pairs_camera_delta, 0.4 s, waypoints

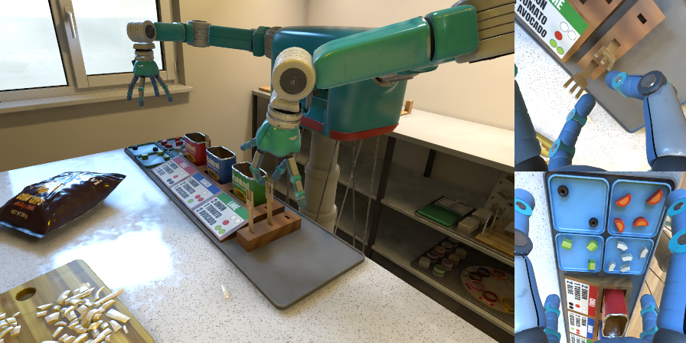R -373 -255 1135, -2 91 42, 100 5 -7, 126, tips 0 -73 123, 72 0 123, 0 72 123, -72 0 123. L 24 12 649, -16 79 60, 81 -24 54, 18, tips 0 16 123, 96 0 109, 0 -16 123, -96 0 108. Base. Camera 449, 2 -91 -42

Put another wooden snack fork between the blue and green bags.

R: position x=+0 y=+0 z=+0 | L: position x=+0 y=+8 z=+27 rotation rx=+0.6 ry=-0.3 rz=-0.2 grip=+1 thumb thumb_x=+0 thumb_y=+1 thumb_z=+0 index index_x=+0 index_y=+0 index_z=+0 middle middle_x=+0 middle_y=+0 middle_z=+0 ring ring_x=+0 ring_y=+0 ring_z=+0 | base forward=+0 left=+0 turn_left=+0.0
